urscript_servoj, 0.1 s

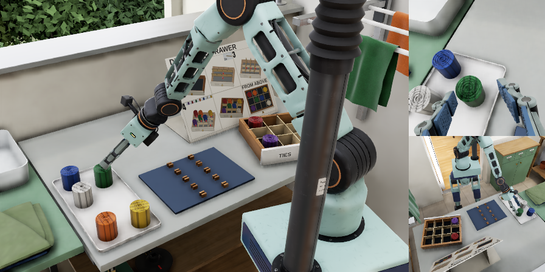R joints -25 40 7 109 -59 -12 39, 548 372 102, 41 50 -76, 78 -63 0, 68. Torso joints 386. Base. Camera -555 484 816, 81 -29 -51, -33 -94 1
servoj([-0.4286, 0.6902, 0.1135, 1.9077, -1.0226, -0.2092, 0.6769])
rq_move(129)
set_torso([0.386])
set_base([0.000, 0.000, 0.0000])

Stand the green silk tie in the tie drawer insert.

servoj([-0.4513, 0.7027, 0.1305, 1.8825, -1.0150, -0.1860, 0.6775])
set_base([0.000, 0.000, -0.0005])
